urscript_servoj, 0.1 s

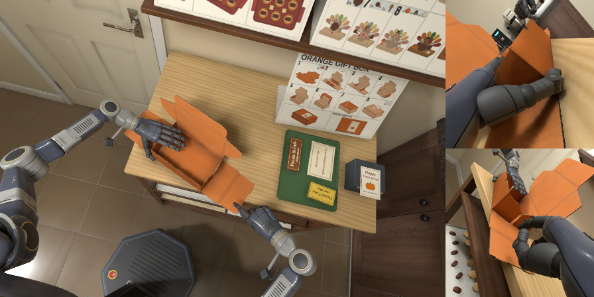R joints 81 38 -64 90 94 -86 -77, 440 -260 965, 24 34 -91, 29 87 41, 0, tips 33 78 94, 29 110 122, 5 40 64, -10 38 58, -22 37 54. L joints 49 56 -84 57 129 -68 -105, 539 147 906, 19 -49 -85, -1 86 -50, 81, tips 90 -52 88, 26 -144 96, 4 -153 102, -17 -144 98, -39 -122 87. Torso joints 633. Base. Camera 269 -149 1876, 35 9 -93, 47 -88 9
servoj([1.4111, 0.6656, -1.1239, 1.5724, 1.6425, -1.5043, -1.3470]) # right
rq_move(255) # right
set_thumb([0.033, 0.078, 0.094]) # right
set_index([0.029, 0.110, 0.122]) # right
set_middle([0.005, 0.040, 0.064]) # right
set_ring([-0.010, 0.038, 0.058]) # right
set_little([-0.022, 0.037, 0.054]) # right
servoj([0.8637, 0.9817, -1.4587, 0.9910, 2.2546, -1.1837, -1.8399]) # left
rq_move(39) # left
set_thumb([0.090, -0.052, 0.088]) # left
set_index([0.026, -0.144, 0.096]) # left
set_middle([0.004, -0.153, 0.102]) # left
set_ring([-0.017, -0.144, 0.098]) # left
set_little([-0.039, -0.122, 0.087]) # left
set_torso([0.633])
set_base([0.000, 0.000, 0.0000])

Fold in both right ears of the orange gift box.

servoj([1.4789, 0.6033, -1.1255, 1.4045, 1.7016, -1.5297, -1.5477]) # right
set_thumb([0.034, 0.078, 0.094]) # right
set_index([0.028, 0.109, 0.122]) # right
set_ring([-0.010, 0.038, 0.059]) # right
servoj([0.8460, 0.9726, -1.4588, 0.9599, 2.2491, -1.1792, -1.8598]) # left
rq_move(10) # left
set_thumb([0.088, -0.040, 0.095]) # left
set_index([0.026, -0.143, 0.097]) # left
set_little([-0.040, -0.125, 0.083]) # left
set_torso([0.631])
set_base([0.000, 0.000, 0.0001])
